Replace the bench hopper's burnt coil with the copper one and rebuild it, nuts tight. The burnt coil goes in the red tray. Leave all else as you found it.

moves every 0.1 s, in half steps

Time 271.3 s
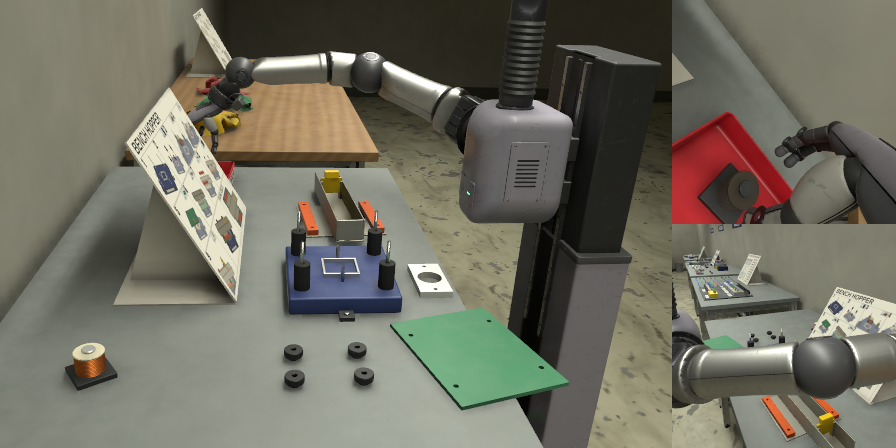C523 R425604620499600501400499491052t513507605i520572606m505572605r492534555e523559631

R589412464
R604426459
R611434455
R613438454
R613440452
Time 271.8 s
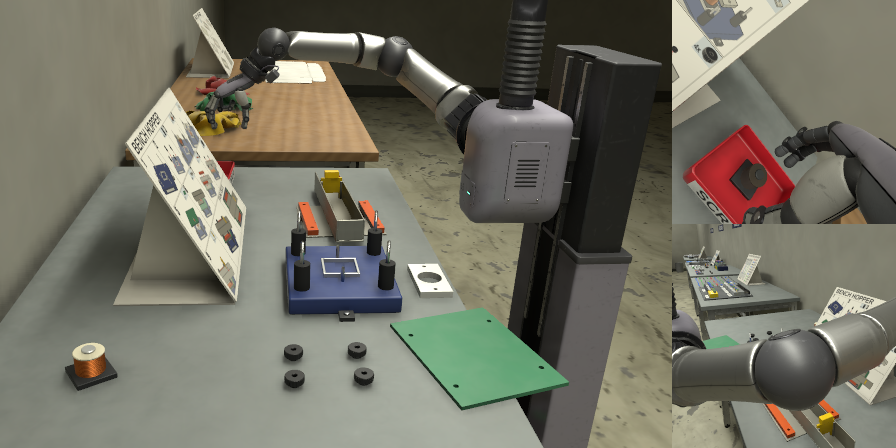C523 R445588612498600501400498491052t513507605i520572606m505572605r492534555e538552642

R611442453e559504537
R607444454
R594450460
R576458468
R552472479
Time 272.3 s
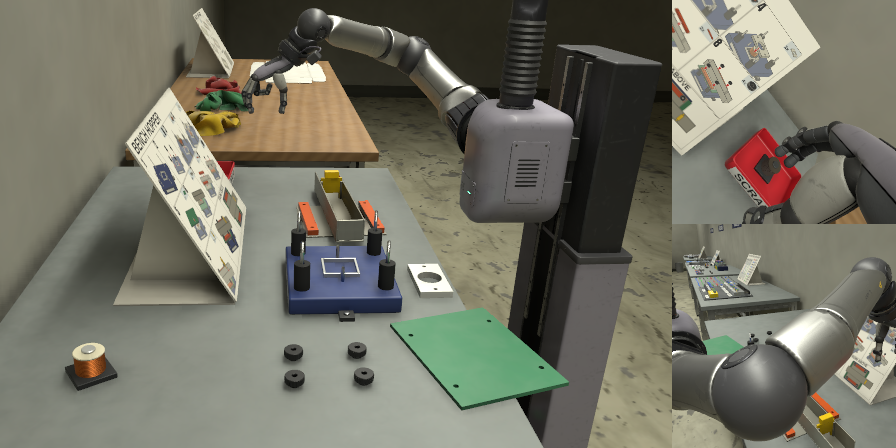C523 R466577604498600501400498491052t513507605i520572606m505572605r492534555e549553648

hold
hold
hold
hold
B501502502
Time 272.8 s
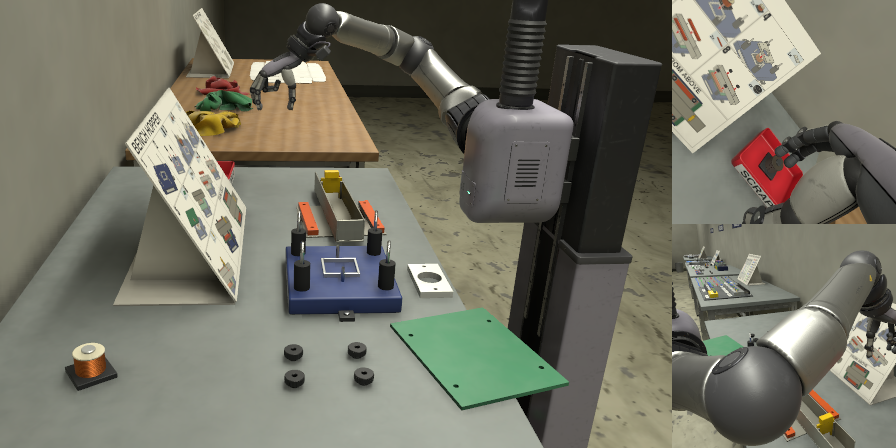C523 R470575603499600501400499491052t513507605i520572606m505572605r492534555e550553649

B504510508
B508521517
B512532527
B515541536
B517550542
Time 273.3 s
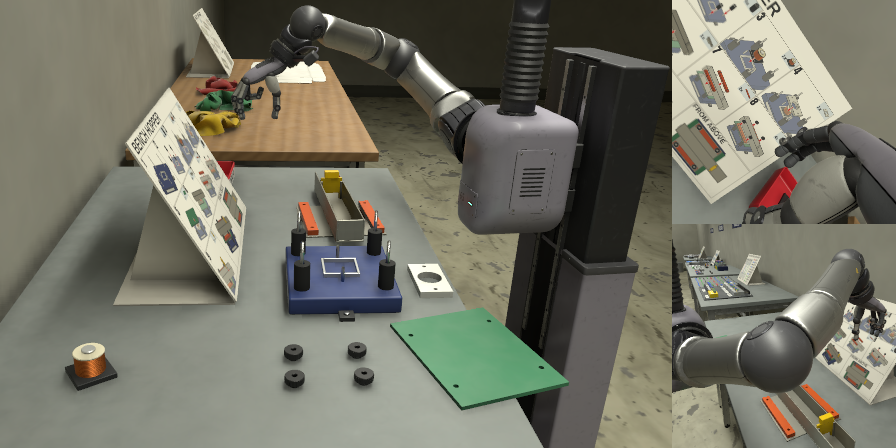C523 R462575575499600501402499482052t513507605i520572606m505572605r492534555e539553632

B519556547
B521560551
B522563554
B522564554
B521562552
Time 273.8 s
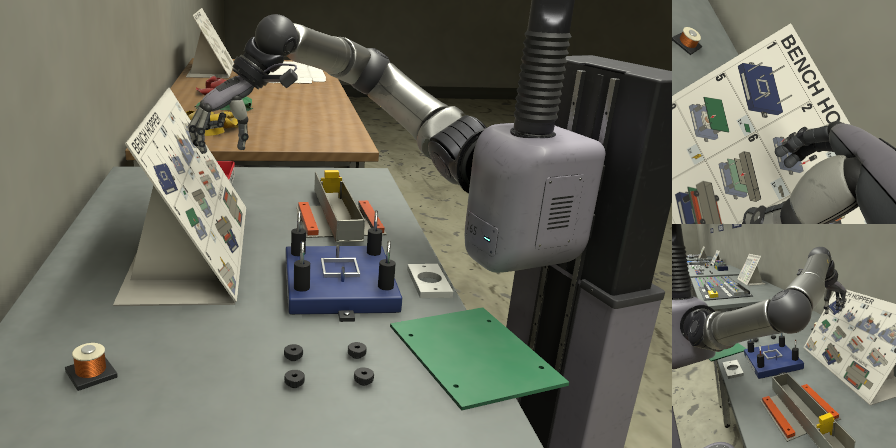C523 R453575514499600501407499463052t513507605i520572606m505572605r492534555e519553586

B520557549
B518551544
B515544538
B512536530
B509525522
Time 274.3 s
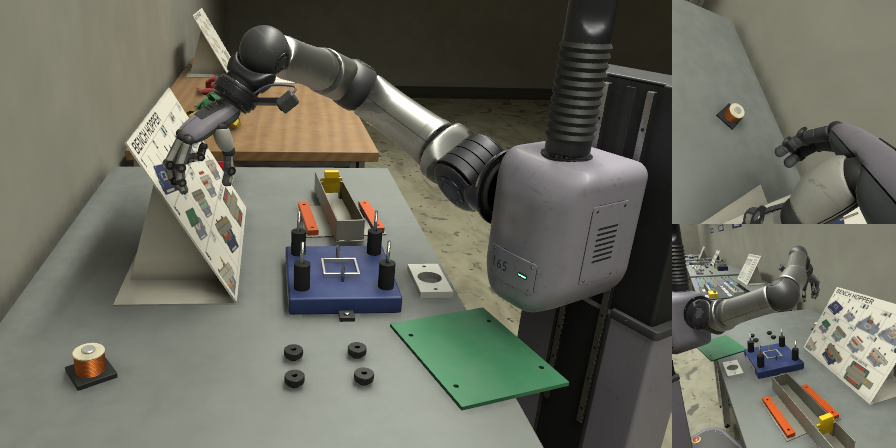C523 R455575469499600501413499451052t513507605i520572606m505572605r492534555e509553547

B506514512
hold
hold
R503498501
hold
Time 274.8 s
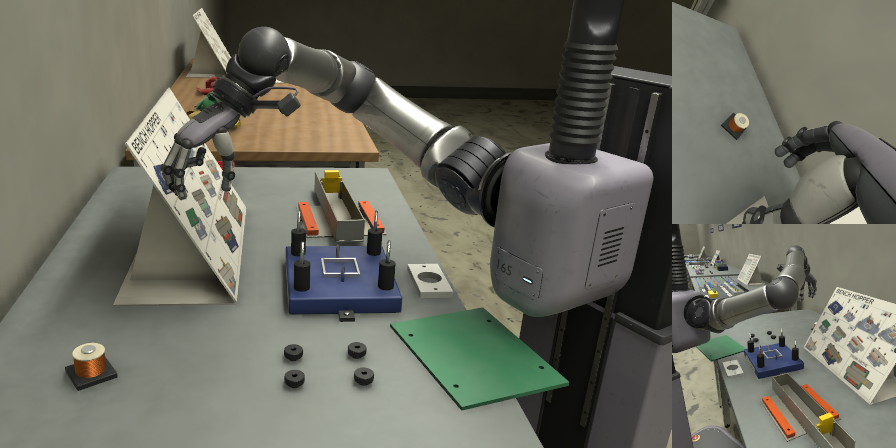C523 R455575466499600500414499449052t513507605i520572606m505572605r492534555e508553542

hold
hold
hold
R490508489
R477520474500498500500
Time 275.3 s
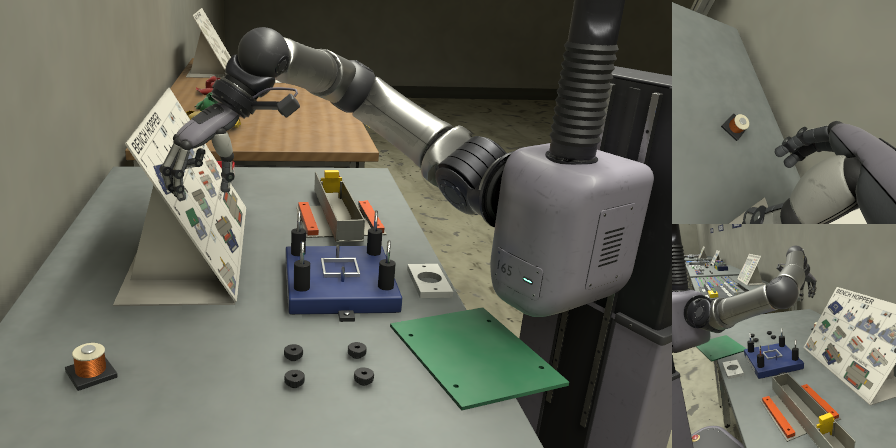C523 R454575465498600501414499449052t513507605i520572606m505572605r492534555e508553541

R458536455500496500500
R444550439
R432558430500496500500
R426564423500494500500
R424564422500494500500
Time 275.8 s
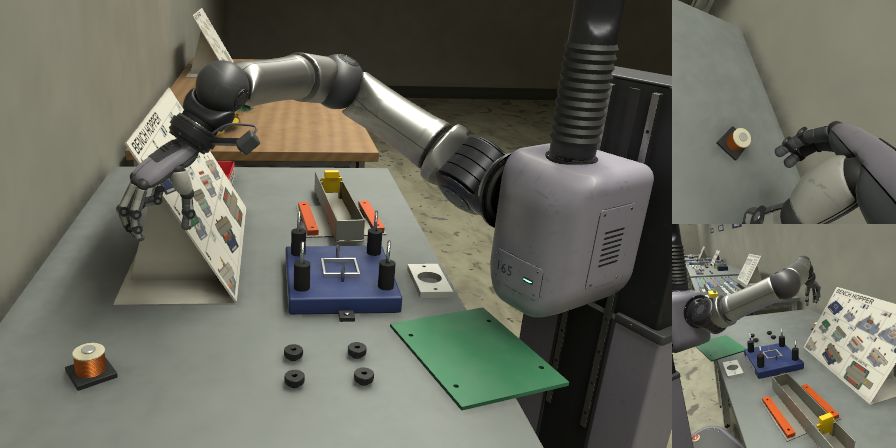C523 R442586452499600501416500447052t513507605i520572606m505572605r492534555e502549530

R423566420498494501500e453512408
R423566420498494501500
R425566421498494501500
R433570432498494501500
R448570444
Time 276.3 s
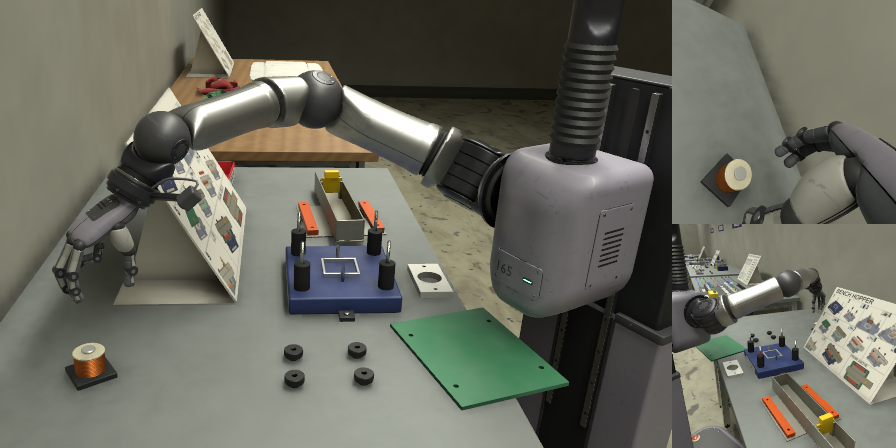C523 R426601436500600500418501443052t513507605i520572606m505572605r492534555e493552509

R465568463
R480558479
R493538492
R499518496
hold
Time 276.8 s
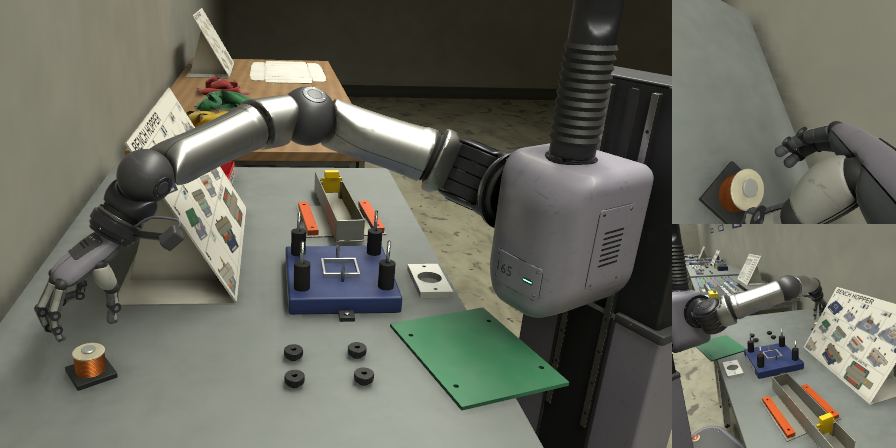C523 R422610433500600500418500443052t513507605i520572606m505572605r492534555e490557502

hold
hold
R502514499
R502532499
R500546500e494524502
R500550500
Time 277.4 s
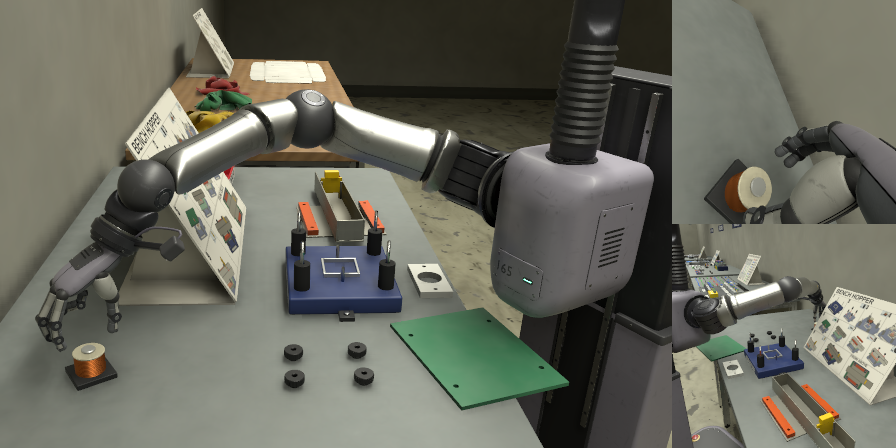C523 R422615432500600500418500442052t513507605i520572606m505572605r492534555e490559502

R501548502
R503542501
R504528501
R504514499
hold
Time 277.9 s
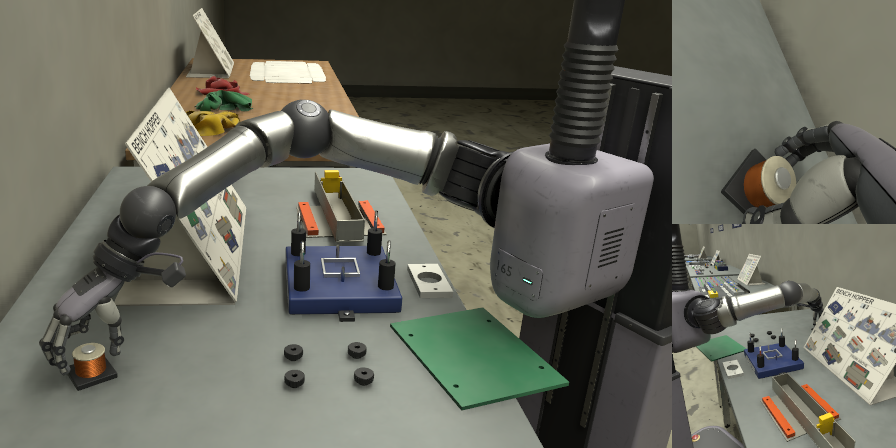C523 R422623433500600500418500443052t513507605i520572606m505572605r492534555e489563502

R502500499
hold
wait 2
Rt500503500i499497500m501496500
Ri499496500m501495500
Rt500503500m500495500
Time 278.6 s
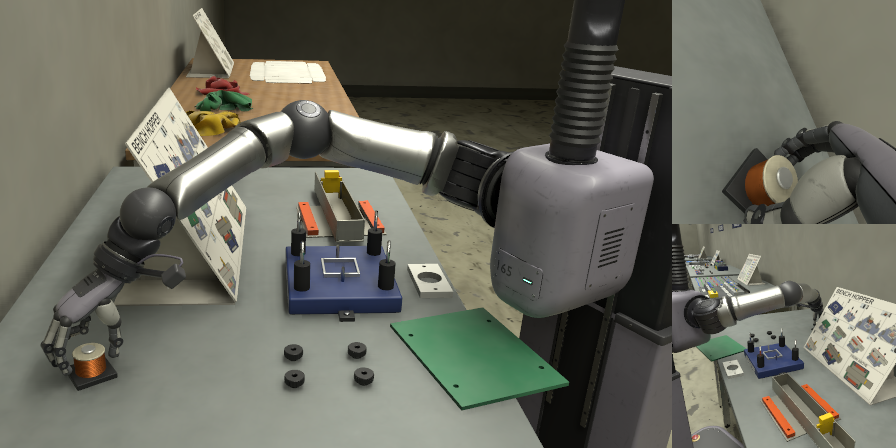C523 R422623433500600500418500443047t513509605i520569606m506568605r492534555e489563502

Rt500503500i500496500m500495500
Rt500504500i500495500m500495500
Rm500495500
Rt500504500i500495500m500495500
Rt500504500i500494500m500494500
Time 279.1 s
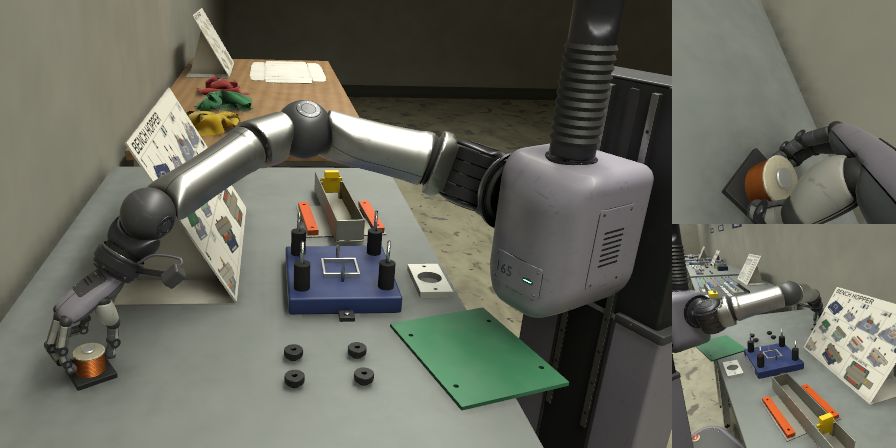C523 R422623433500600500418500443036t513514605i520563606m505562606r492534555e489563502

Rt500504500i500494500m500499500
Rt499500500
Rt500514497i500493498m500493497r500500499
Rt502527492i499487496m499486495r500500497
R502494499t502527492
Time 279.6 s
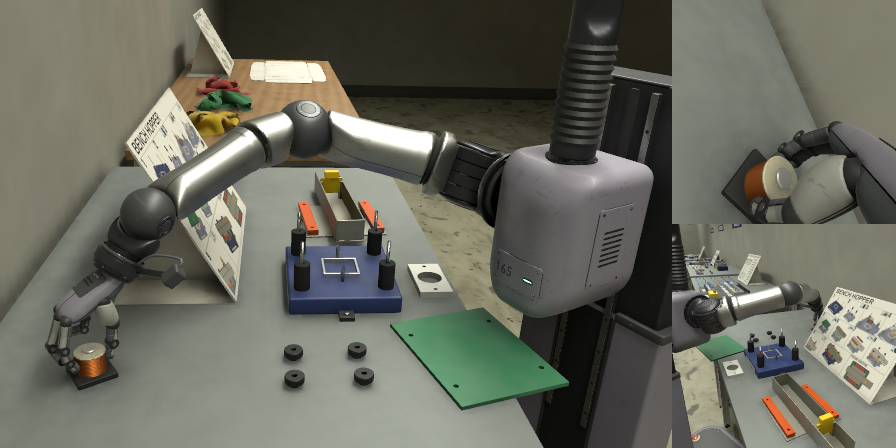C523 R422623433500600500418500443031t513516605i520560605m505560605r492534554e489563502

R502474499t502527492i498486496m499486495
R502452499r500500498
R502426499t503530490i498484495m500484494r500500498
R504408499t503533488i498482495m500483494r500500498
R504402499t504536486i498481494m500482493r500500498
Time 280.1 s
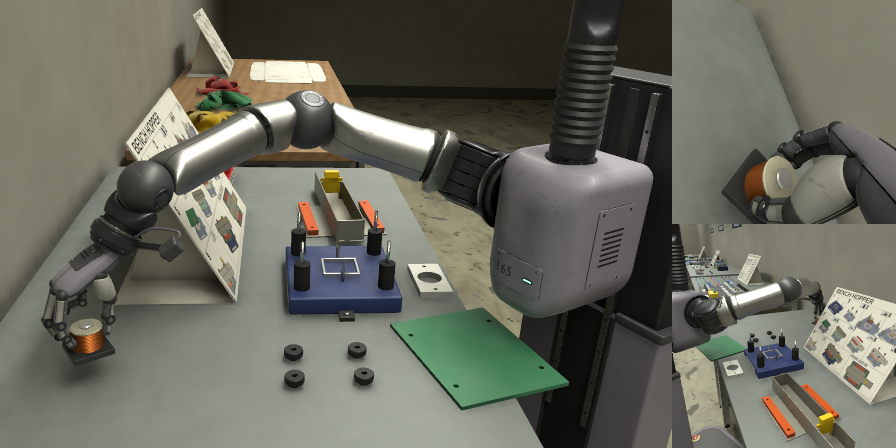C523 R422612433500600500418500443030t513516605i521559605m504559605r492534551e490559502

R504398499i497481494r500500498e508472497
R504390499r500500498e509472495
R502378499r500501498
R504368499
R504370499
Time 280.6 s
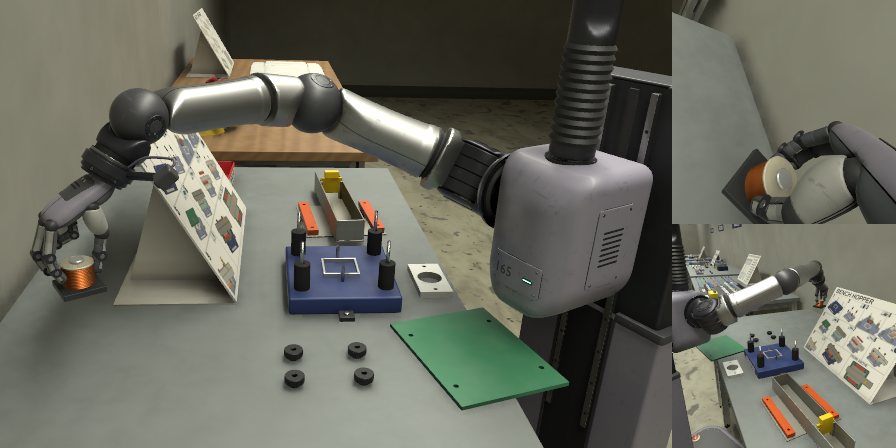C523 R422588433500600500418500443030t513517605i520559605m504559605r492535548e492552501

R506388498
R504412499r500501499
R504446499
hold
hold
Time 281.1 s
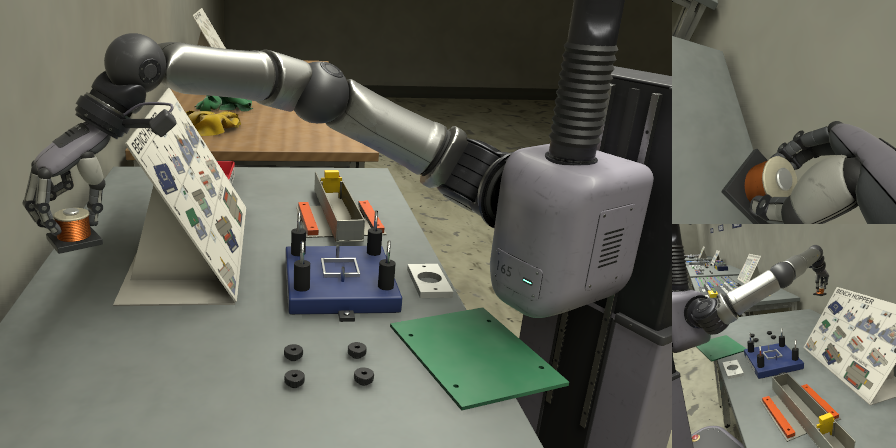C523 R422575433500600500418500443030t513517605i520559605m504559605r492536547e494547496

hold
hold
B498500500
B491499498
R504494501 B481498496
B470498494
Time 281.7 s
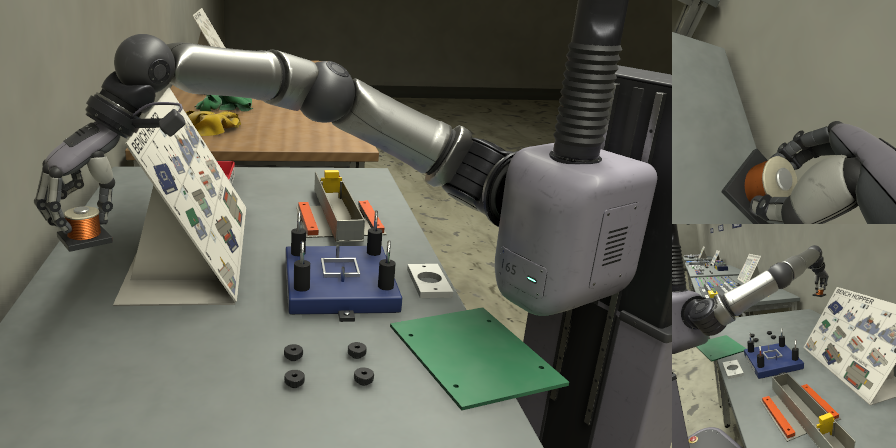C523 R425575437500600500418500443030t513517605i520559605m504559605r492536547e498547499

Rt502536486r499501500 B461498492
B453497490
B446496488
B440496487
B435496486
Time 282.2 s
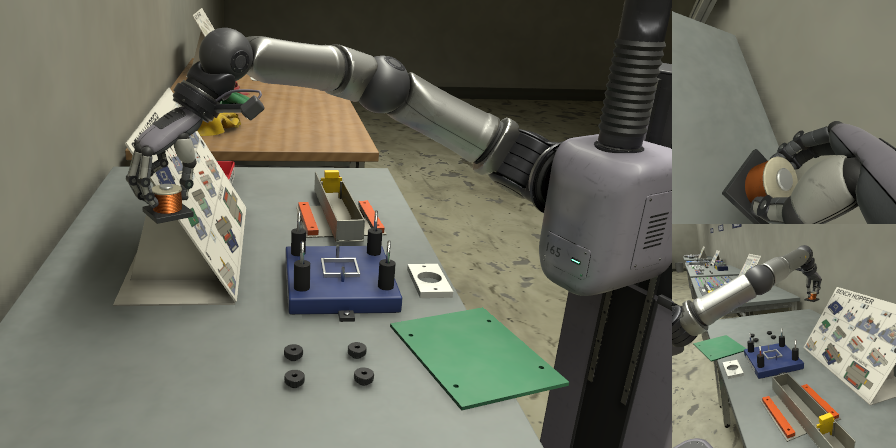C523 R447575460500600500415500447030t512517605i520559605m504559605r491536547e520547517

B432495486
B430495486
B430496486
B432496485
B436496486
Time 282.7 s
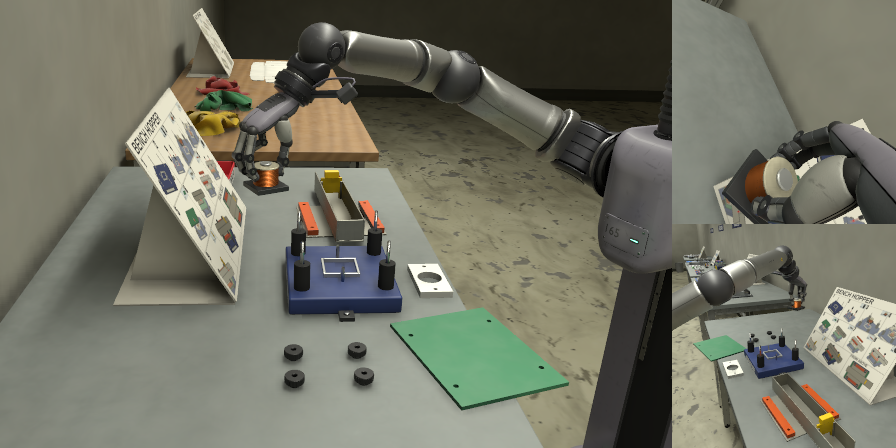C523 R475575485500600500413500451030t512517605i520559605m504559605r491536547e553547541

B441496487
B446496489
B453497490
B462497492
B472498494
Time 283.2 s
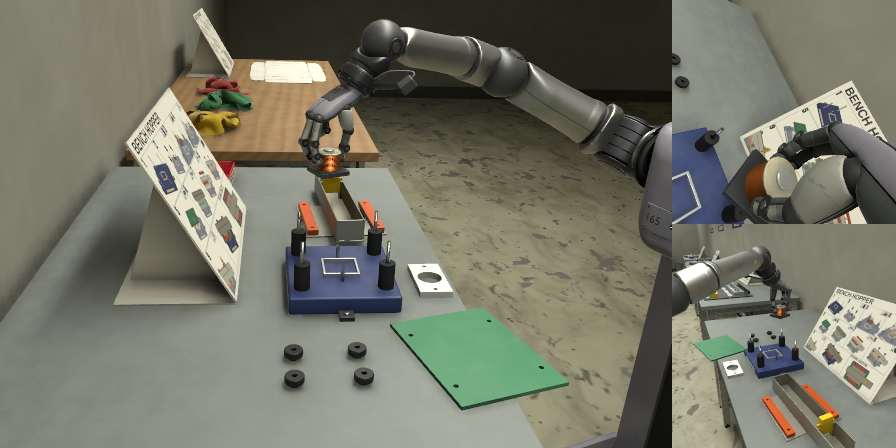C523 R500574507499600500411499455030t512517605i520559605m504559605r491536547e578547558

B481499496
hold
hold
hold
hold
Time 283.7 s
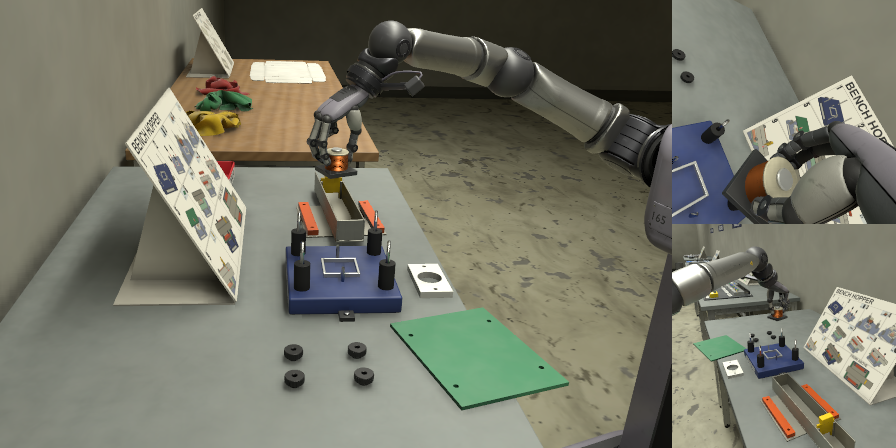C523 R502575509500600500411500455030t512517605i520559605m504559605r491536547e583547561

hold
Rt504536485i497480493
hold
hold
R504506494500506500500
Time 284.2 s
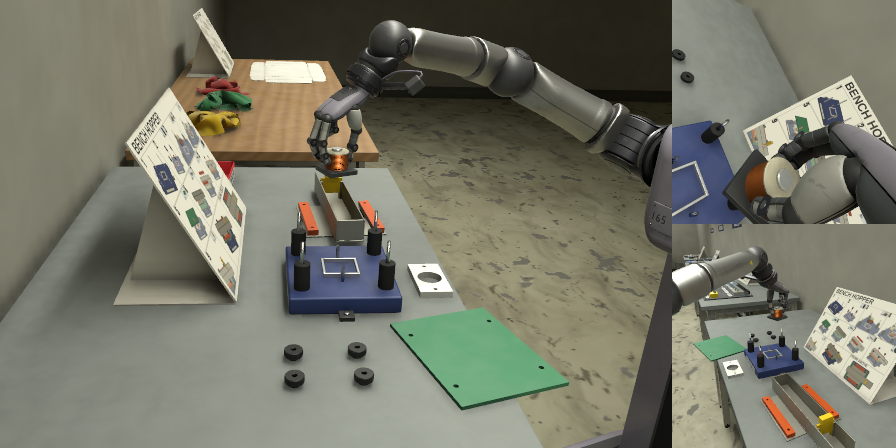C523 R502575509500600500411500455030t512517605i519559605m504559605r491536547e583547561

R509518489500514500500
R511536482500526500500
R513548475500534500500
R514558472500542500500
R516564472500544500500
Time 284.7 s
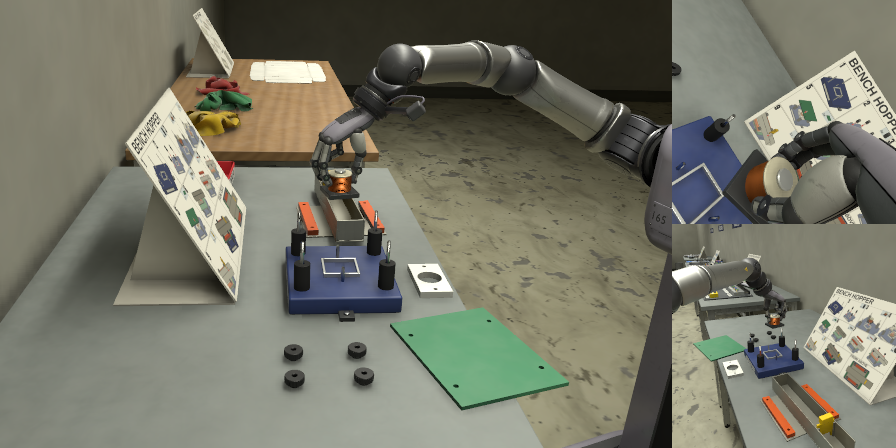C523 R504585504500600500403500475030t512517605i519559605m504559605r491536547e583546560

R513562477501540502500
R512560479501534502500
R508558487500522500500e492512484
R509562489e489520493
R504564494500504500500
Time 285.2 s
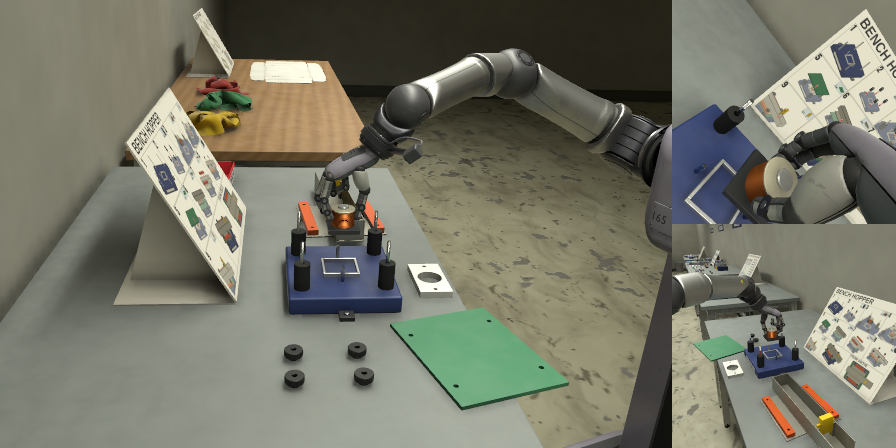C523 R505599501500600500400500494030t512517605i519559605m504559605r491536547e583547556

R505564496
R504560499
R504552499
R504534499
hold
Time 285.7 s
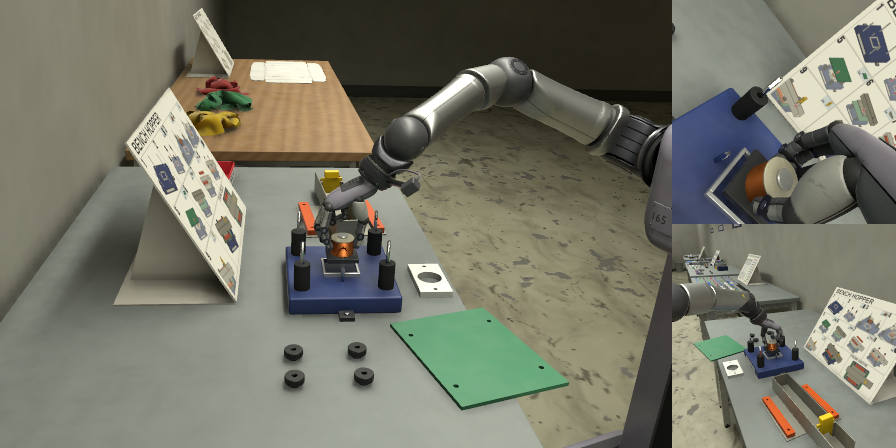C523 R505610501500600500400500494030t512517605i519559605m504559605r491536547e581551556

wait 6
R502494499
hold
hold
hold
Rm501482493r501497502
hold
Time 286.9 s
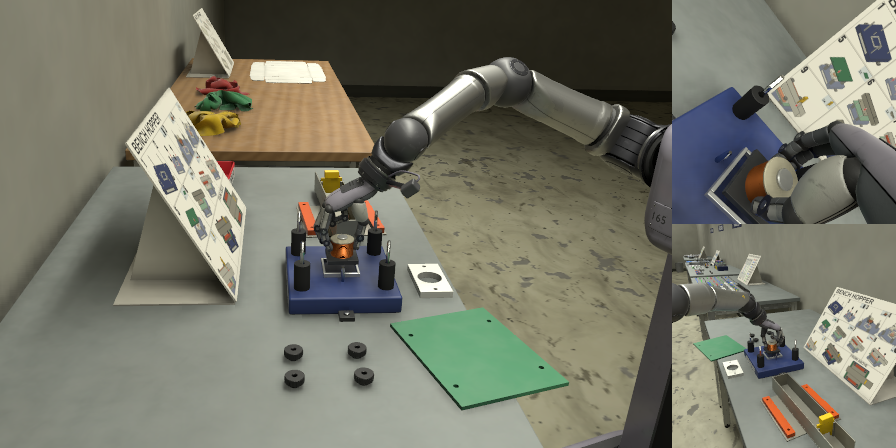C523 R505611501500600500400500494030t512517605i519559605m504559605r491536547e581551555

Rr500497502
Rr500498501
Rm499481492
Rr500499500
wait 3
R502498499500502500500
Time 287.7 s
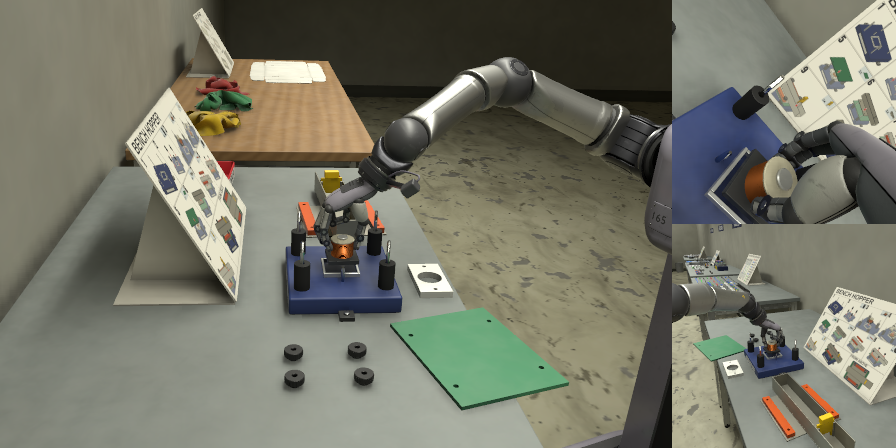C523 R505611501500600500400500494030t512517605i519559605m505560605r491532549e581551555

R500502500501504502500
R499506498503506501500
R499506498
R501508497
R504508499
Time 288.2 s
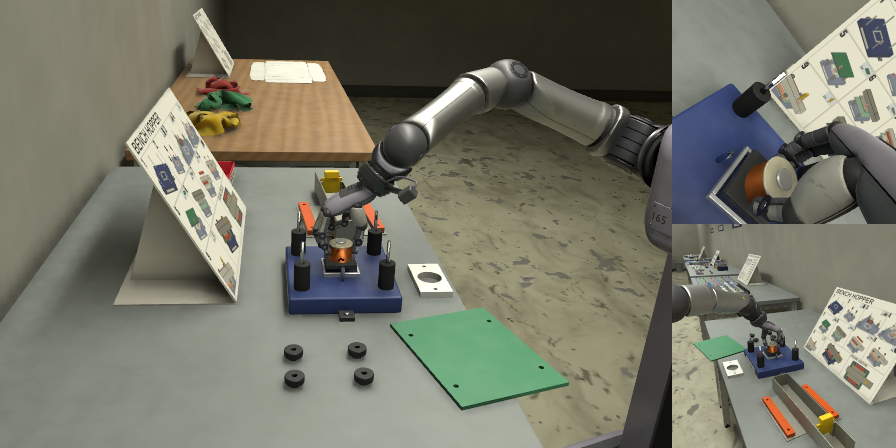C523 R505613501500600501400500497030t512517605i519559605m505560605r491532549e581551554

R504508499
R504508499
R502506499
R502508499
R502506499
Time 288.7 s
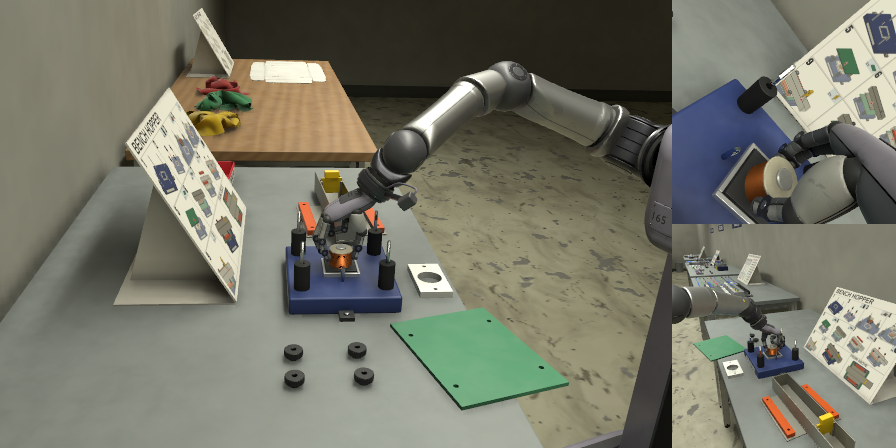C523 R505615501500600501400500497030t512517605i519559605m505560605r491532549e580552554

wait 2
R504500499t503532489i498483495m500484494
Rt501514497i499493498m500493498
Rt500499500i500501500m500501500
Rt500498500i500502500m500502500
Rt500497500i500503500m500503500
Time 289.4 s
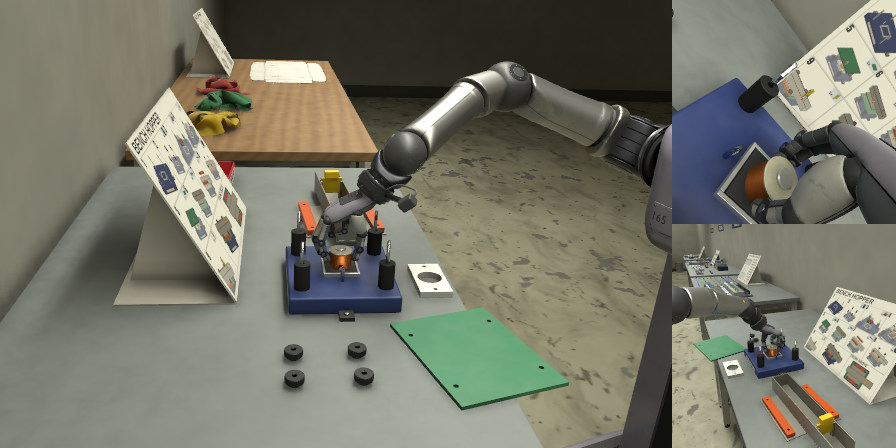C523 R505616501499600501400499497035t512514605i519562605m505562606r491532549e580552553

Rt500497500i500503500m500503500
R502498499t500491500i500510500m500509500r500501503
Rt500485500i500517500m500516500r500501504
Rt500486500i500516500m500516500
Ri501509499m500510499r500501504
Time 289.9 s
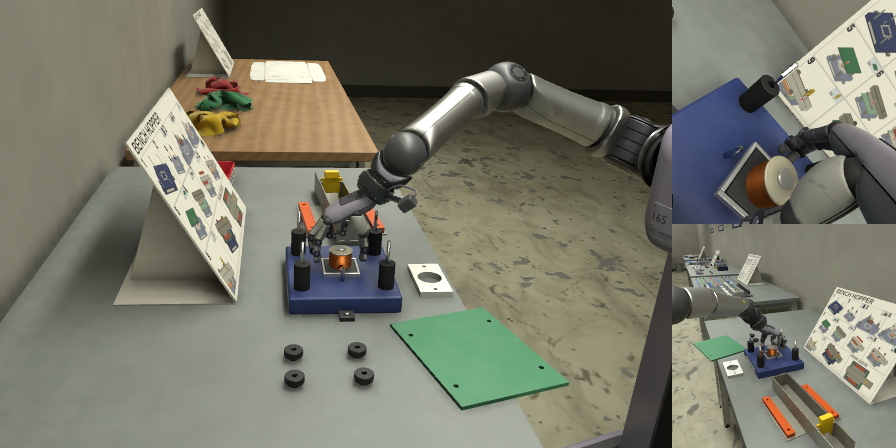C523 R505616501500600501400500497067t512499605i519580606m505579606r491533553e580553553

hold
hold
R502496499
R502480499t500501500
R502458499e505490509
R504426499e508480510
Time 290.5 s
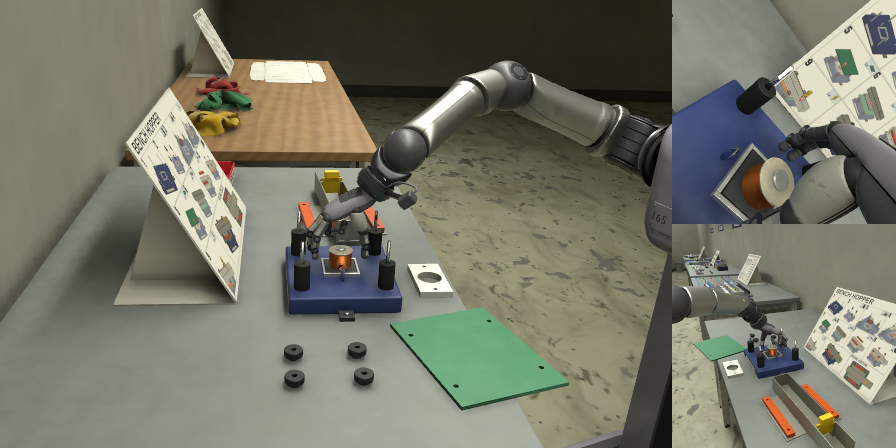C523 R505613501500600501400500497070t512498605i520580605m506581605r491534555e580552554

R506400498
R523390501
R549396503500498500500
R582428506
R609464510500496500500e539450567
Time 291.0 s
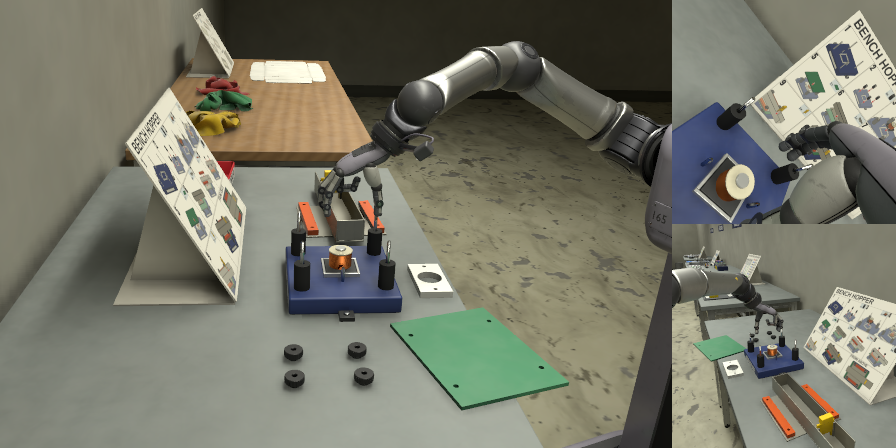C523 R511594501499600501400499496070t512498605i520581605m506581605r491534555e585542559

R624496512e540460571
R632512511499496498500e540468569
R628530510499496498500e534476558
R619550509499496498500e524486547
R590578506499494498500e507502527
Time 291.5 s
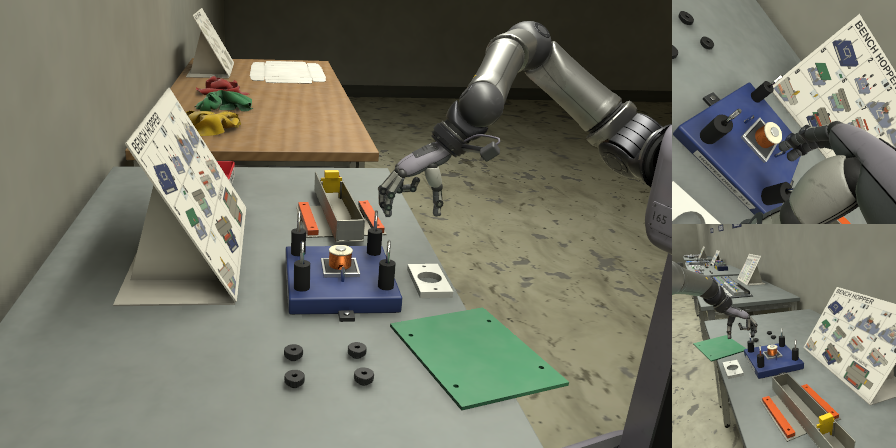C523 R536597504499600500400499494070t512498605i520581605m506581605r491534555e593536572

R558598504e491516509
R530598501
R513582500499498498500
R506552498
R504526499500498500500
